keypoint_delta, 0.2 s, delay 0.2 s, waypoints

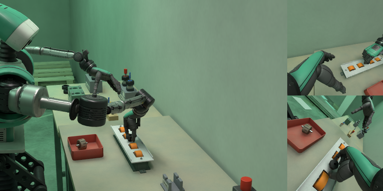R -52 724 1754, 0 100 0, -44 0 90, 27, tips 15 18 125, 15 76 126, 6 43 74, -9 40 66, -21 39 60. L -170 603 2013, 17 77 -62, -97 2 -24, 96, tips 15 12 123, 21 -105 124, 4 -106 126, -13 -107 122, -27 -101 104. Base. Camera 796, 0 30 96, 100 -1 0

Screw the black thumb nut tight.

R499500500522500533481500471t500500500i500500500m500500500r500500500l500500500 L500500501500500499500501499t500500500i500500500m500500500r500500500l500497499 B500500500
